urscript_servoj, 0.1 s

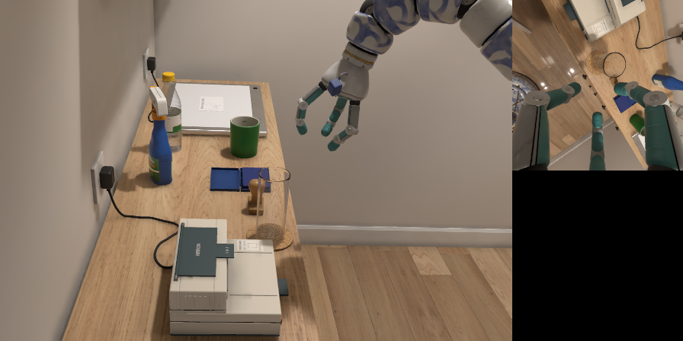R joints 47 6 -30 32 115 36 -159, 541 -588 245, 22 -23 -95, -24 -96 18, 56, tips 0 -36 147, 31 18 146, -31 18 146. Torso joints 773. Camera 1360 -42 672, -67 -58 -47, -67 74 5
servoj([0.8217, 0.1084, -0.5260, 0.5579, 1.9999, 0.6273, -2.7664])
rq_move(154)
set_thumb([0.000, -0.036, 0.147])
set_index([0.031, 0.018, 0.146])
set_middle([-0.031, 0.018, 0.146])
set_torso([0.773])

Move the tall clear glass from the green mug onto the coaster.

halt
